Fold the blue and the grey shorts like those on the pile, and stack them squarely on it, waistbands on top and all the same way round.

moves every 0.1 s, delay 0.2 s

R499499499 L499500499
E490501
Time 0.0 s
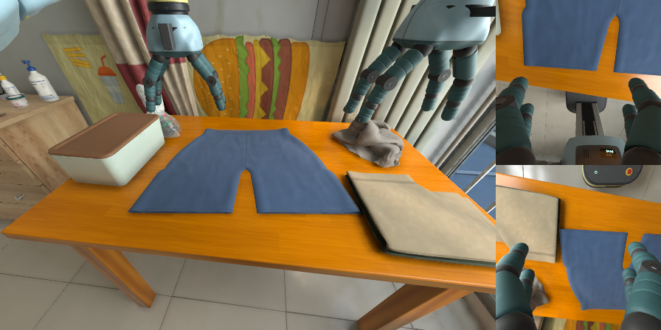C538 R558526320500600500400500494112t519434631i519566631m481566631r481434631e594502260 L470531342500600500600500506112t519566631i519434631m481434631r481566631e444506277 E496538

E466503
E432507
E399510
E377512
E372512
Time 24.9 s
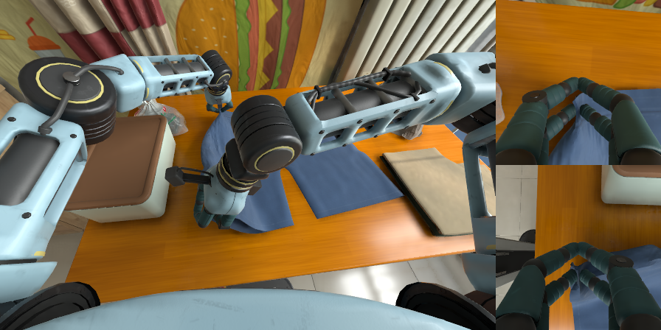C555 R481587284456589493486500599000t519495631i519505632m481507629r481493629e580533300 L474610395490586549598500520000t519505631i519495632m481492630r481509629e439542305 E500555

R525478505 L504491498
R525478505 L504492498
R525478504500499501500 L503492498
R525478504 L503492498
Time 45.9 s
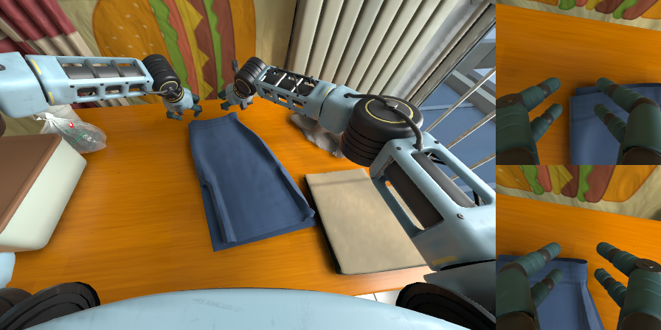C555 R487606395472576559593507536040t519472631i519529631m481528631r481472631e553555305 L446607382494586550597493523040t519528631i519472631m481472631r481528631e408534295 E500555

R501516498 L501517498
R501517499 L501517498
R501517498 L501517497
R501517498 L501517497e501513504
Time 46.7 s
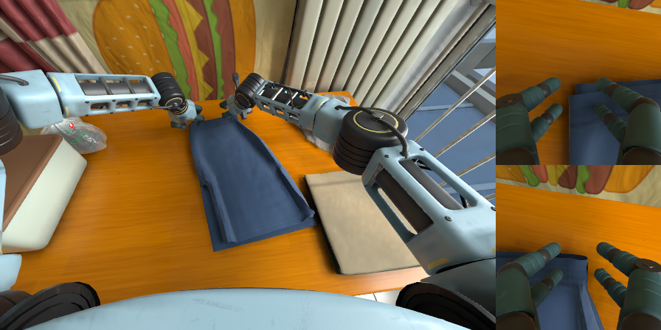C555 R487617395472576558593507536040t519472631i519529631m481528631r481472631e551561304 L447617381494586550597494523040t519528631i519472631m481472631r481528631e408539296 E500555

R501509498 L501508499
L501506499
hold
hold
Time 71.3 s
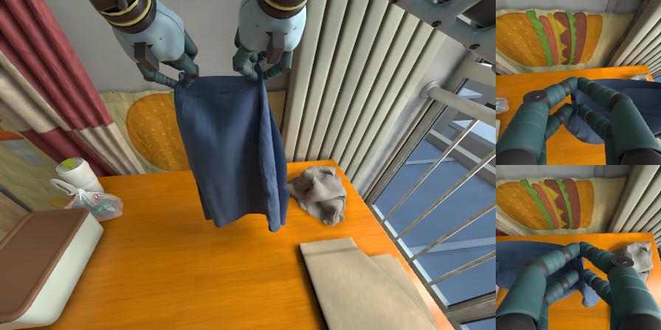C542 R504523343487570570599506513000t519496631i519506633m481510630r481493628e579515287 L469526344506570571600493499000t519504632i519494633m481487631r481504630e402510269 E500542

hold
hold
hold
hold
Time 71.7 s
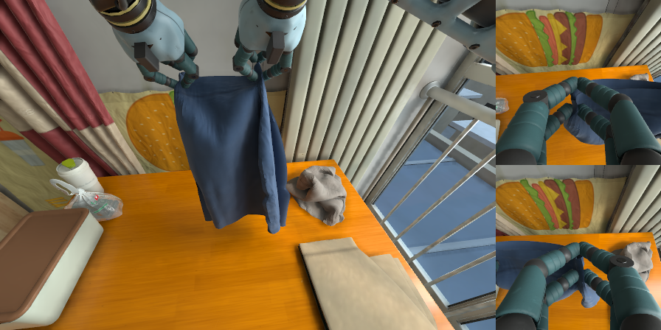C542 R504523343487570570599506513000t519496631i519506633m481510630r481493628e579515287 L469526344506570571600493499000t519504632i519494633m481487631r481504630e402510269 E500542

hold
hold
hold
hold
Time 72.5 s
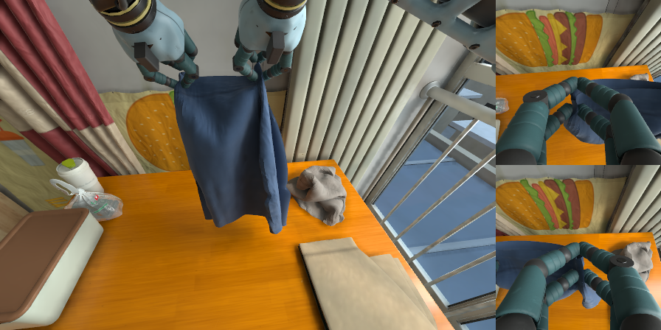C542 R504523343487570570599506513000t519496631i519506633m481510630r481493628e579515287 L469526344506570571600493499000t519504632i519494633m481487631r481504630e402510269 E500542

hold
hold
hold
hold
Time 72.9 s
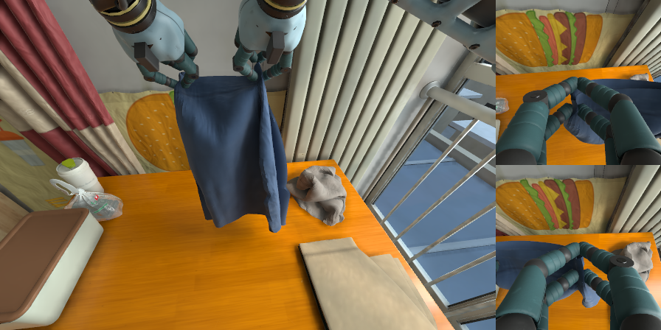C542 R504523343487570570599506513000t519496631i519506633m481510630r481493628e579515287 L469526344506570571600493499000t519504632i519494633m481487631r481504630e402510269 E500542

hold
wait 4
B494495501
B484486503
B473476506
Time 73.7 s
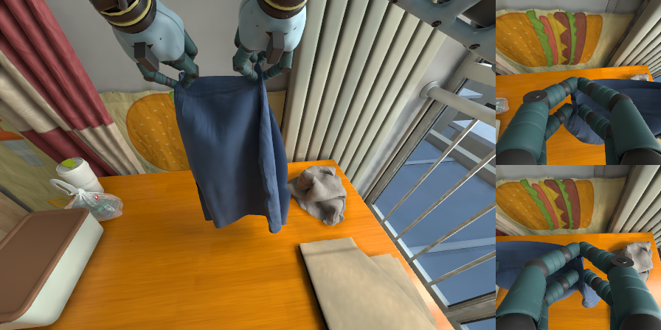C542 R504523343487570570599506513000t519496631i519506633m481510630r481493628e579515287 L469526344506570571600493499000t519504632i519494633m481487631r481504630e402510269 E500542

B464467508
B457461509
B453457509
B454458509
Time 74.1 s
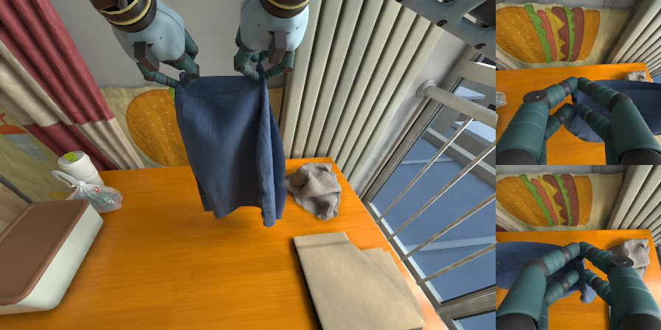C542 R505523343487570570599506512000t519496631i519506633m481510630r481493628e581515285 L470526343506570571600493498000t519504632i519494633m481487631r481504630e404510268 E500542

B457461509
B463467508
B472474506
B483484504
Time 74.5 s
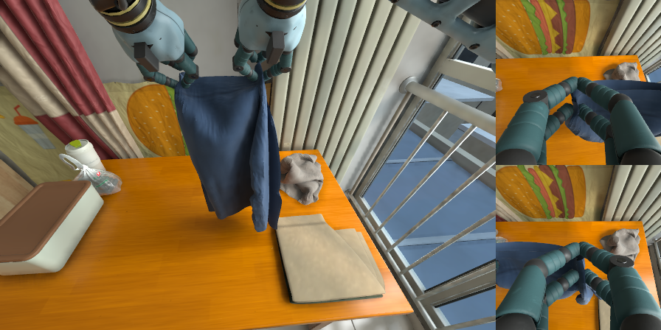C542 R504523344487570570599506513000t519496631i519506633m481510630r481493628e578515288 L469526344506570571600494499000t519504632i519494633m481487631r481504630e401510270 E500542

B493492502
B497491502
B496481503
B492467505
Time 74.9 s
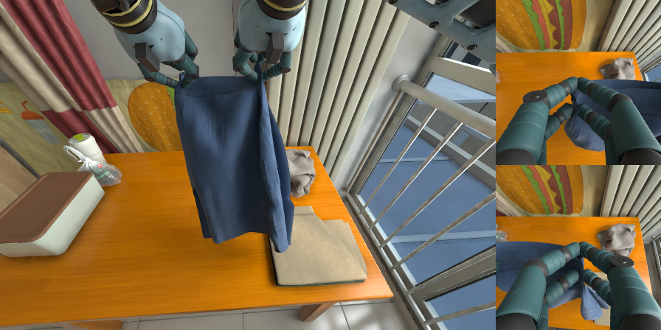C542 R504523344486570570599507513000t519496631i519506633m481510630r481493628e578516288 L469526344505570571600494499000t519504632i519494633m481487631r481504630e401510271 E500542

B489454507
B487444508
B486438509
B485436510
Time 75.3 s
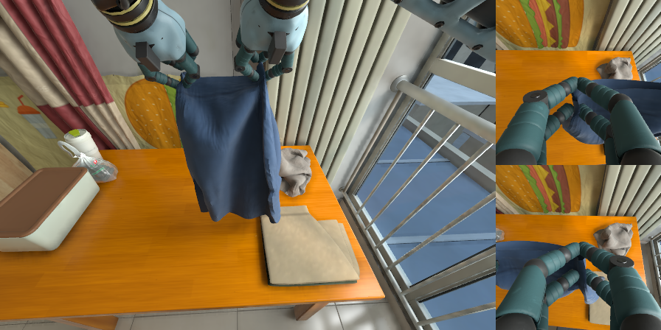C542 R505523343487571570599506512000t519496631i519506633m481510630r481493628e582515285 L470526343506570571600493498000t519504632i519494633m481487631r481504630e405510268 E500542

B485436511
B485438510
B487443509
B489451507
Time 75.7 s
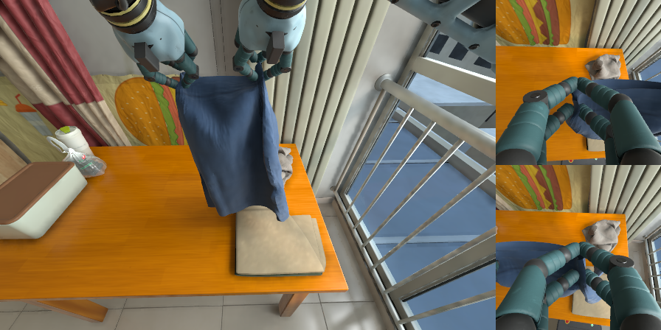C542 R504523344487570570599506513000t519496631i519506633m481510630r481493628e578515287 L469526344506570571600494499000t519504632i519494633m481487631r481504630e402510269 E500542

B491462506
B494475504
B497488502
hold
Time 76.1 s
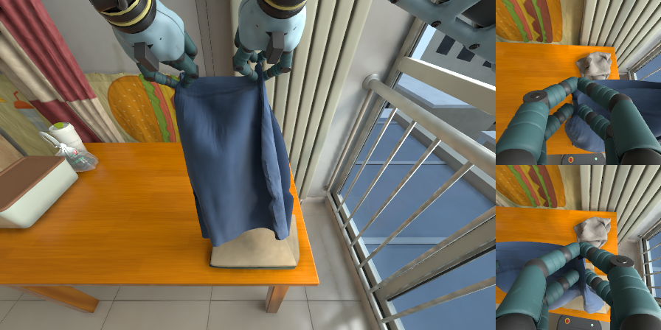C542 R504523344486570570599507513000t519496631i519506633m481510630r481493629e577515287 L469526344505570571600494499000t519504632i519494633m481487631r481504630e400510270 E500542

hold
hold
hold
hold
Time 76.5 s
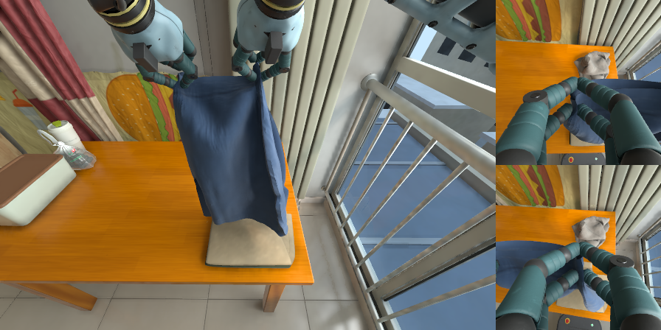C542 R504523344487570570599506513000t519496631i519506633m481510630r481493628e579515287 L469526344506570571600493499000t519504632i519494633m481487631r481504630e402510269 E500542

hold
hold
hold
hold
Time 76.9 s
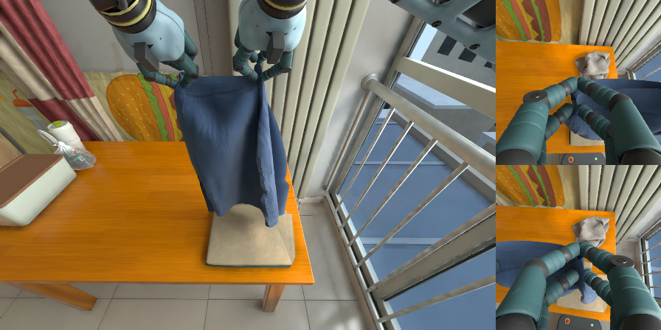C542 R504523343487570570599506513000t519496631i519506633m481510630r481493628e579515287 L469526344506570571600493499000t519504632i519494633m481487631r481504630e402510269 E500542

hold
hold
hold
hold
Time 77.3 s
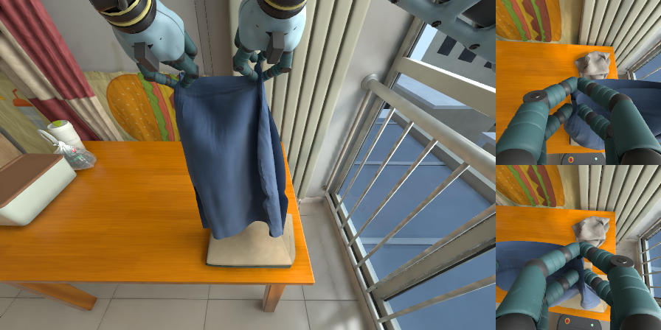C542 R504523343487570570599506512000t519496631i519506633m481510630r481493629e579515287 L469526344506570571600493499000t519504632i519494633m481487631r481504630e402510269 E500542

hold
R502501501501495501500 L501501502501503500500
R504502504502490501500 L503502504501507500500
R506502507503485502500 L504503507502510500500
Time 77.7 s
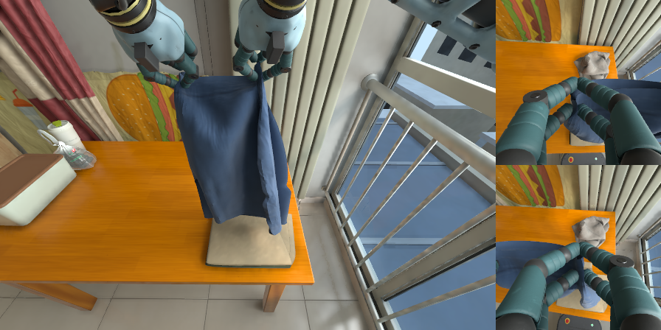C542 R504523343487570570599506512000t519496631i519506633m481510630r481493628e579515287 L469526344506570571600493499000t519504632i519494633m481487631r481504630e402510269 E500542

R506503508503483502500 L505503508502511500500
R506503508503482502500 L505503509502511499500
R506503508503482502500 L504503508502511499500
R506503508503482502500 L503503508501511499500
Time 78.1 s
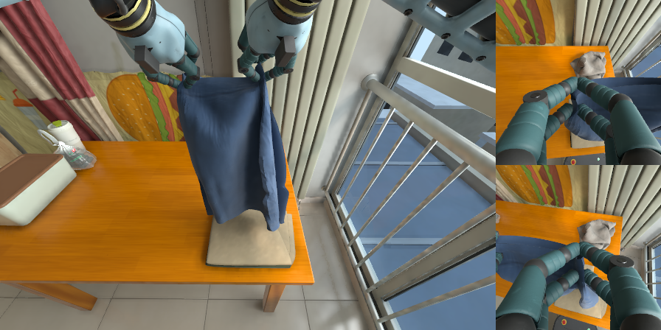C542 R505524346477568569597507525000t519496631i519506633m481510630r481493629e584519287 L470527346512569571599493490000t519504632i519494633m481487631r481504630e401512270 E500542

R506502508503483502500 L504503508502511500500
R506503509503483502500 L504504509502511500500
R506502509503483502500 L504504509502511500500
R506502509503482502500 L504504509502512499500
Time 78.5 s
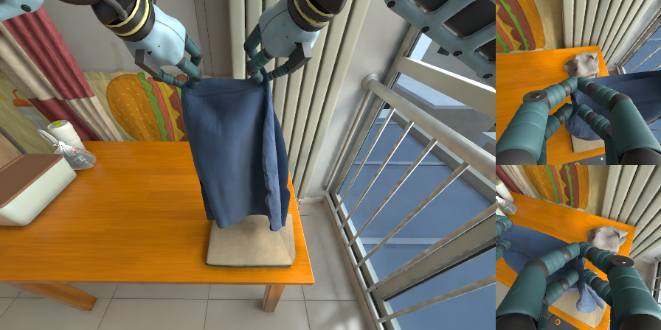C542 R507525348463566565590508543000t519496631i519506633m481510630r481493629e590525288 L471528349521568570597493478000t519504632i519494633m481487631r481504630e399515271 E500542

R506502508503482502500 L504503509502512499500
R506503508503482502500 L504503509502512499500
R506503508503482502500 L504503509502511500500
R506503509503483502500e505514502 L504504508501511500500
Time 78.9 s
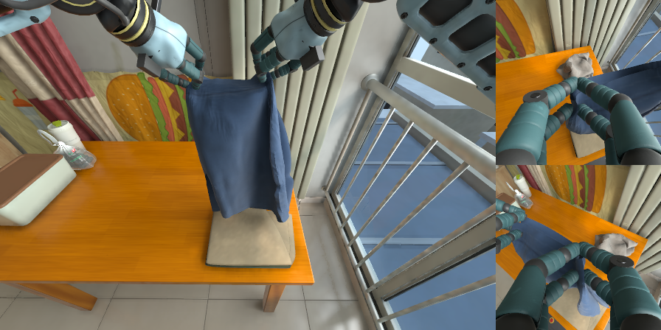C542 R508526351450563559580508559000t519496631i519506633m481510629r481493629e594530288 L473530352529567569594493466000t519504632i519494633m481487631r481504630e397518273 E500542

R506503509503483502500e503513503 L504504508502511500500
R505503509503483502500e500512504 L503504508502511499500
R505503509502482502500 L503503509502511499500
R505503508503482502500 L503503509502511499500
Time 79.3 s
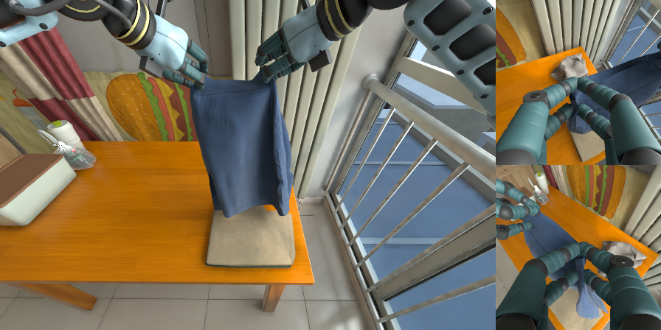C542 R509527354438560551567508573000t519496631i519506633m481510629r481493629e596535289 L474531355538566565589493455000t519504632i519494633m481487631r481504630e397521274 E500542

R505502508503483502500 L504503509502511499500
R504502506502488502500 L503503506501508500500
R502501503501493501500
hold
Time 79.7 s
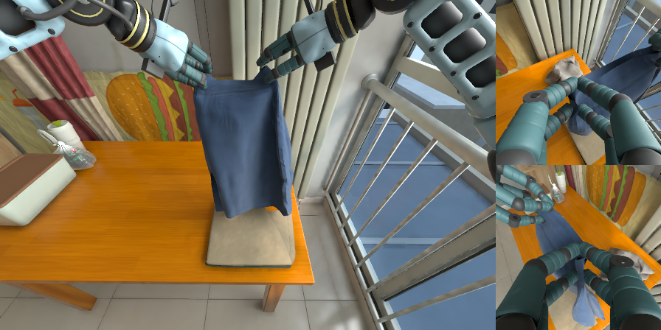C542 R511528357428558539552507585000t519496631i519506633m481510629r481493629e595539290 L476532358546564562583494445000t519504632i519494633m481487631r481504630e397524276 E500542

hold
R500498497
hold
hold
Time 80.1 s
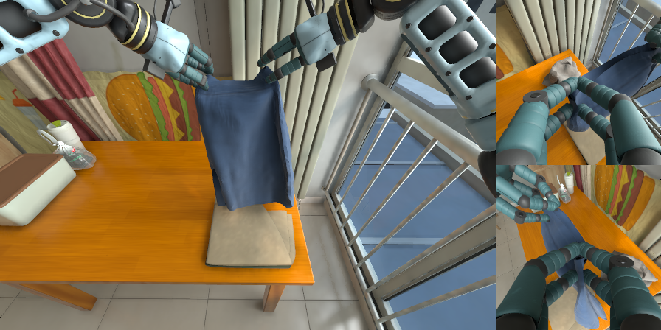C542 R511529358426557535547507588000t519496631i519506633m481510629r481493629e594540291 L476533359548564560581494442000t519504632i519494633m481487631r481504631e397524277 E500542

hold
L500499498
L501498497
hold
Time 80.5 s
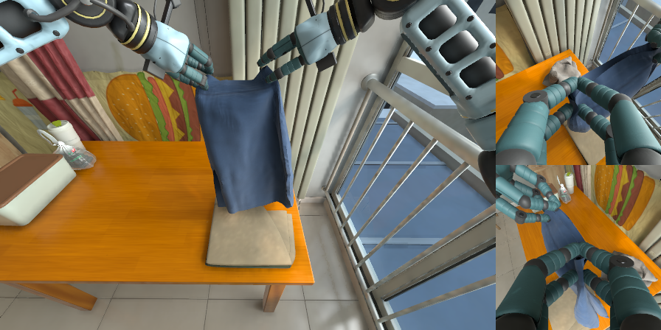C542 R511528358426557535547507588000t519496631i519506633m481510629r481493629e594540291 L476533359548564560581494442000t519504632i519494633m481487631r481504631e397524277 E500542

hold
L500499498
hold
hold
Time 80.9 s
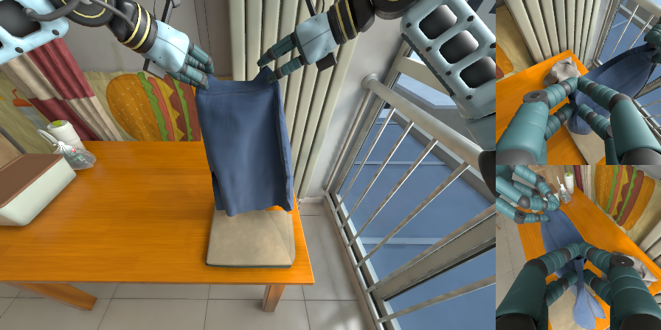C542 R511528358426557535547507588000t519496631i519506633m481510629r481493629e594540291 L476532359548564560581494442000t519504632i519494633m481487631r481504630e397524277 E500542

hold
hold
hold
hold
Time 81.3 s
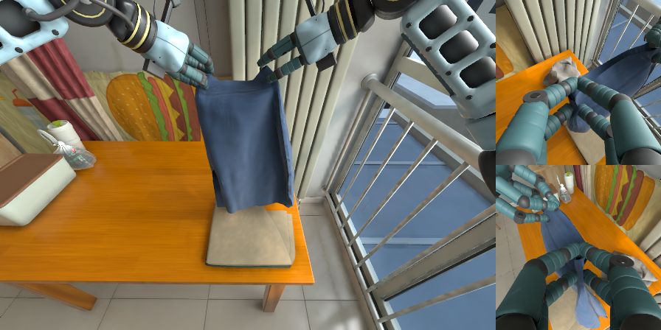C542 R511528358426557535547507588000t519496631i519506633m481510629r481493629e594540291 L476532359548564560581494442000t519504632i519494633m481487631r481504631e397524277 E500542

hold
hold
hold
hold
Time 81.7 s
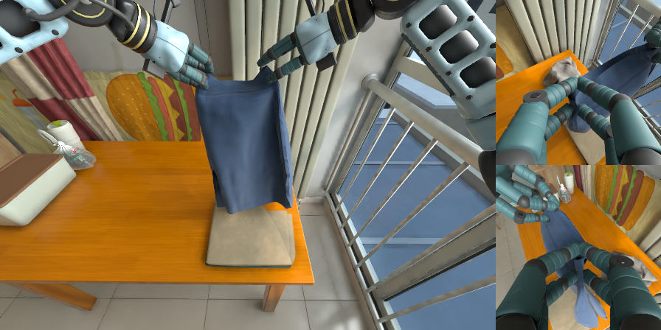C542 R511528358426557535547507588000t519496631i519506633m481510629r481493629e594540291 L476532359548564560581494442000t519504632i519494633m481487631r481504631e397524277 E500542

hold
hold
hold
hold
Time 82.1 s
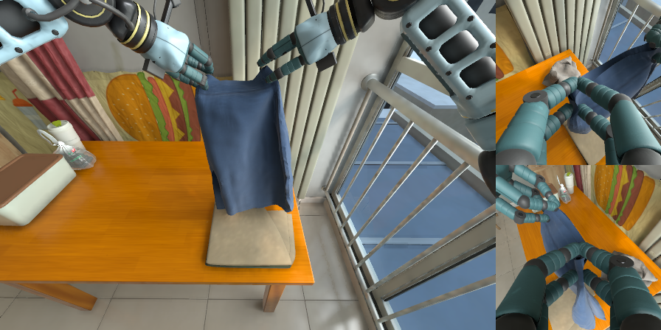C542 R511528358426557535547507588000t519496631i519506633m481510629r481493629e594540291 L476532359548564560581494442000t519504632i519494633m481487631r481504631e397524277 E500542

hold
hold
hold
hold
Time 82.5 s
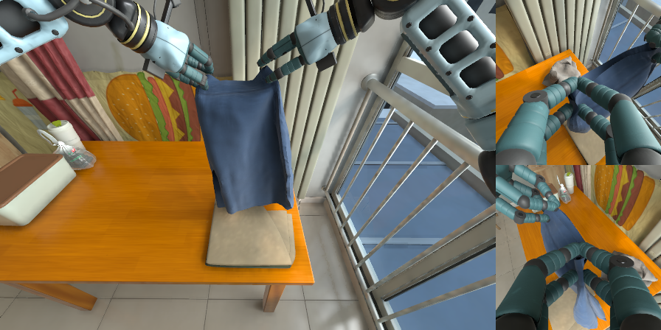C542 R511528358426557535547507588000t519496631i519506633m481510629r481493629e594540291 L476532359548564560581494442000t519504632i519494633m481487631r481504631e397524277 E500542

hold
hold
hold
hold
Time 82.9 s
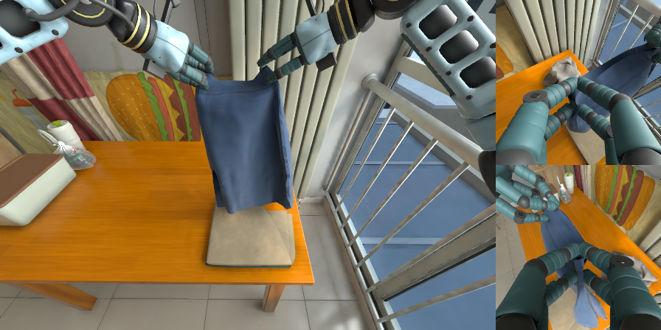C542 R511528358426557535547507588000t519496631i519506633m481510629r481493629e594540291 L476532359548564560581494442000t519504632i519494633m481487631r481504630e397524277 E500542

hold
hold
hold
hold
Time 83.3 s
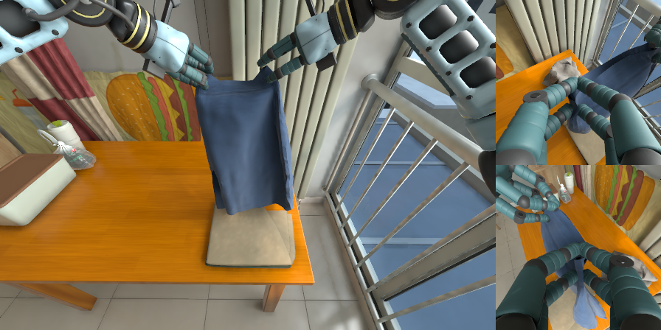C542 R511528358426557535547507588000t519496631i519506633m481510629r481493629e594540291 L476532359548564560581494442000t519504632i519494633m481487631r481504631e397524277 E500542

hold
hold
hold
hold
hold
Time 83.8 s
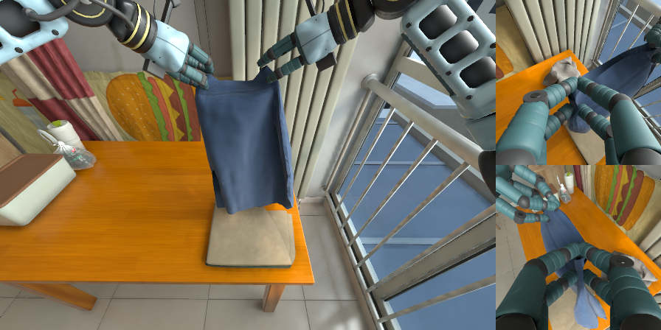C542 R511528358426557535547507588000t519496631i519506633m481510629r481493629e594540291 L476532359548564560581494442000t519504632i519494633m481487631r481504631e397524277 E500542

hold
hold
hold
hold
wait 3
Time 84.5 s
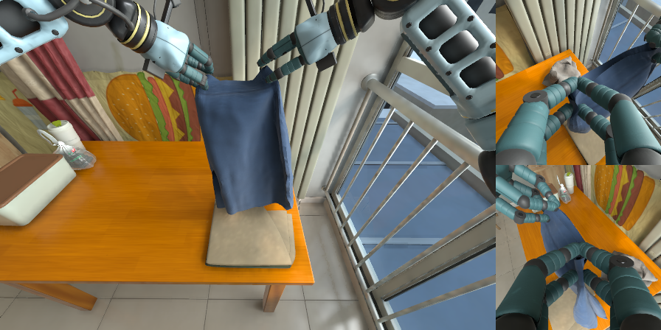C542 R511528358426557535547507588000t519496631i519506633m481510629r481493629e594540291 L476532359548564560581494442000t519504632i519494633m481487631r481504631e397524277 E500542

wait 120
R501506499 L500505502500501500500
R502512500 L501512505
R502519500 L501518506
R502521500 L501520505e499504502
